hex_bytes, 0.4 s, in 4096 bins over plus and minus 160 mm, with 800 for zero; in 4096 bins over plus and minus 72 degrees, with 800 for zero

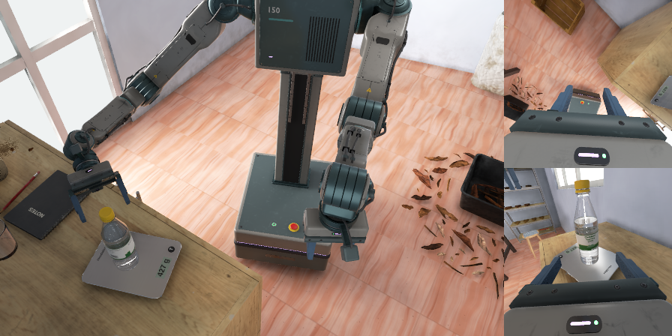R -384 865 643, 48 26 -84, -87 0 -50, 105. L 150 730 430, 0 100 0, -100 0 2, 58. Camera 982, 0 74 67, 100 0 0

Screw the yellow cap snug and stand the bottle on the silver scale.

7FC8087FA7FF8008000AE80480680380080080179E
